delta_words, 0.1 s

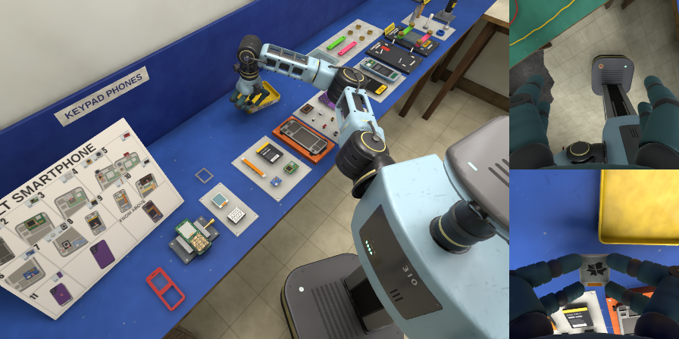R -7 738 768, 0 100 -1, 82 1 57, 22, tips 19 -19 109, 19 20 109, -19 19 109, -19 -19 109. L 100 476 -87, 0 100 0, -28 0 96, 112, tips 19 66 131, 19 -66 131, -19 -66 131, -19 66 131. Base. Camera 1600, 1 83 56, 100 -2 0

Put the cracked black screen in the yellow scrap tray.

R right 21 down 12 away 57 tipaway 1 cw 1 close 15t500507496i500489493m500489493r500510493 L right 0 B500500500
